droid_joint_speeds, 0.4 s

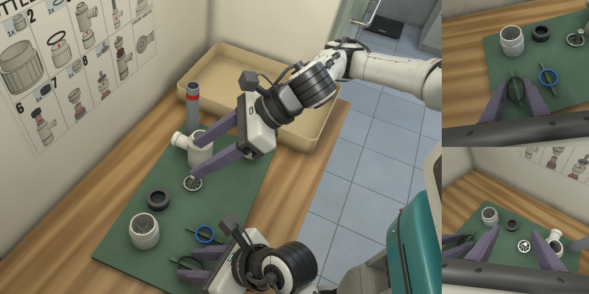R joints 54 47 -51 131 41 -90 -122, 506 -161 166, 67 13 -73, 16 -99 -4, 70. L joints 23 9 -46 116 5 -90 -150, 484 3 31, 59 -22 -77, -35 -94 -1, 39. Torso joints 389. Base. Camera 423 278 711, 7 -65 -75, -98 -18 7

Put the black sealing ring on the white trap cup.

[0.00, 0.00, 0.00, 0.00, 0.00, 0.00, 0.00, 0.45, 0.02, -0.01, 0.00, 0.01, 0.01, -0.03, 0.00, 0.85, 0.000, 0.000, 0.000, 0.000]
